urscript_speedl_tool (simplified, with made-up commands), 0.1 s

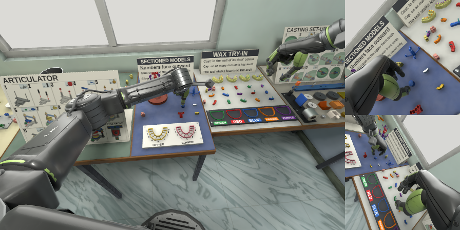R 352 307 430, 0 100 0, -66 0 75, 23, tips 15 28 124, 24 66 125, 6 66 125, -10 40 66, -22 40 59. L 49 508 514, 0 100 1, -6 1 -100, 15, tips 15 -26 124, 15 -68 125, 6 -44 75, -10 -40 66, -21 -39 60. Base. Camera 558, 0 77 64, 100 0 0

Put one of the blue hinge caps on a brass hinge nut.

right: speedl(in_tool([0.000, 0.000, 0.000, 0.00, 0.00, 0.00]), a=5)
right: rq_move(192)
right: set_thumb([0.000, 0.000, 0.000])
right: set_index([0.000, 0.000, 0.000])
right: set_middle([0.000, 0.000, 0.000])
right: set_ring([0.000, 0.000, 0.000])
right: set_little([0.000, 0.000, 0.000])
left: speedl(in_tool([0.008, 0.000, 0.091, 0.00, 0.00, 0.00]), a=5)
left: rq_move(215)
left: set_thumb([0.000, 0.000, 0.000])
left: set_index([0.000, 0.000, 0.000])
left: set_middle([0.000, 0.000, 0.000])
left: set_ring([0.000, 0.000, 0.000])
left: set_little([0.000, 0.000, 0.000])
set_base([0.000, 0.000, 0.00])
